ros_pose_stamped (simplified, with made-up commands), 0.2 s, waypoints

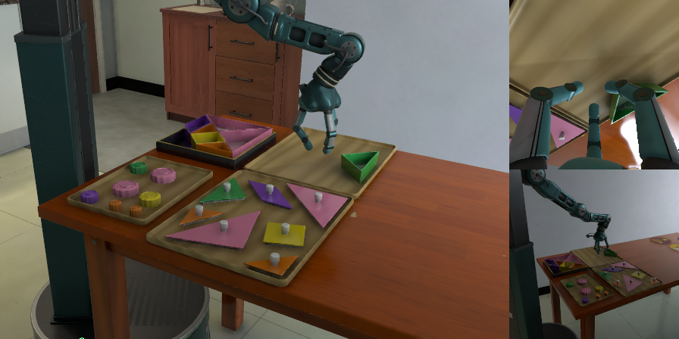R 538 -157 67, 11 -4 -99, 97 -23 11, 39, tips 0 -28 152, 24 14 153, -24 14 153. Base. Camera 285 -1364 530, 7 91 -40, 100 -6 4
pose: {position: {x: 0.5380, y: -0.1570, z: 0.0672}, orientation: {x: 0.783, y: 0.619, z: 0.029, w: 0.049}}
gripper: {position: 0.0394}
thumb: {thumb_x: 0.0000, thumb_y: -0.0282, thumb_z: 0.1523}
index: {index_x: 0.0244, index_y: 0.0141, index_z: 0.1528}
middle: {middle_x: -0.0238, middle_y: 0.0138, middle_z: 0.1526}
base: {forward: 0.0000, left: 0.0000, turn_left: 0.000}

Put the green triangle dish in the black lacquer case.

pose: {position: {x: 0.5434, y: -0.1609, z: 0.0712}, orientation: {x: 0.875, y: 0.481, z: 0.042, w: 0.047}}
gripper: {position: 0.0395}
thumb: {thumb_x: 0.0000, thumb_y: -0.0279, thumb_z: 0.1526}
index: {index_x: 0.0240, index_y: 0.0145, index_z: 0.1528}
middle: {middle_x: -0.0242, middle_y: 0.0133, middle_z: 0.1525}
base: {forward: 0.0001, left: 0.0000, turn_left: 0.000}
